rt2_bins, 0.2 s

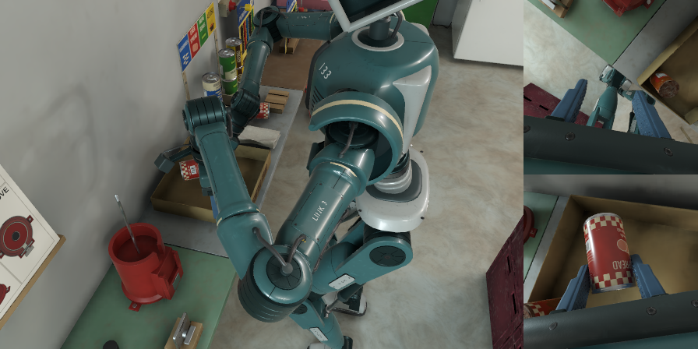R 432 42 869, 49 45 -75, 49 -85 -19, 53. L 294 297 1045, 1 0 -100, 40 -92 0, 61. Base. Camera 50 829 1692, 19 -68 -71, -97 -24 -3

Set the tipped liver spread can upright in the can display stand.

0 127 127 145 154 152 90 158 128 128 128 128 128 128 113 128 128 128
